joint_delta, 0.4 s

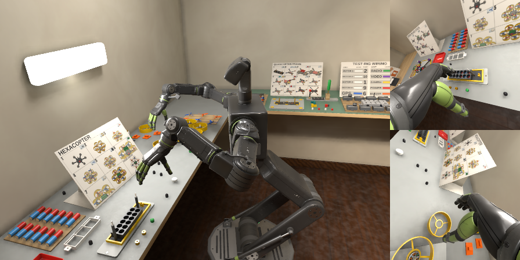R joints 92 59 -77 100 99 -67 -9, 503 -220 967, 0 0 -100, 65 76 0, 86, tips 15 -4 124, 21 100 125, 4 96 126, -12 97 122, -29 96 107. L joints 103 86 -76 122 -105 91 -126, 402 399 1008, 0 -1 -100, -94 -35 1, 96, tips 15 12 123, 21 -106 124, 4 -106 125, -13 -107 122, -28 -104 102. Torso joints 318. Base. Camera 136 1319 1590, 10 -91 -39, -99 -7 -8

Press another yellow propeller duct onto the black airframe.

R497510474563359530739510t500487496i500511496m500516496r500515496l502511494 B500500500
